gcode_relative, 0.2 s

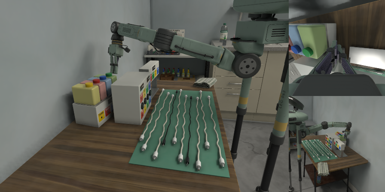R 813 -324 944, 17 29 -94, -43 -84 -33, 0. Base. Camera 736 807 1229, -8 -92 -37, -99 10 -4

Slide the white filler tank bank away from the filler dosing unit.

G91 G1 X9.7 Y8.0 Z-35.2 A0.0 B0.0 C0.0 S0.5
